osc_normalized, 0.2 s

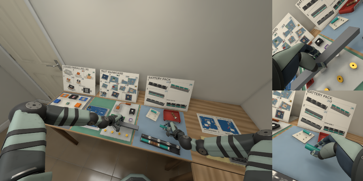R 467 -198 78, 29 51 -81, 92 -37 9, 5, tips 13 28 105, 13 52 105, 6 37 53, -8 36 47. L 486 134 86, 0 -19 -98, -95 30 -6, 24, tips 13 -17 104, 18 -54 106, 4 -54 105, -11 -53 103. Base. Camera 139 3 745, 74 3 -67, 4 -100 0

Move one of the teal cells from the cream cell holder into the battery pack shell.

[-0.241, -0.128, -0.003, 0.013, -0.011, 0.057, 1.00, 0.000, 0.000, 0.000, 0.000, 0.000, 0.000, 0.000, 0.000, 0.000, 0.000, 0.000, 0.000, 0.000, 0.000, 0.000, 0.000, 0.000, 0.000, 0.78, 0.000, 0.000, 0.000, 0.000, 0.000, 0.000, 0.000, 0.000, 0.000, 0.000, 0.000, 0.000, 0.000, 0.000, 0.000]
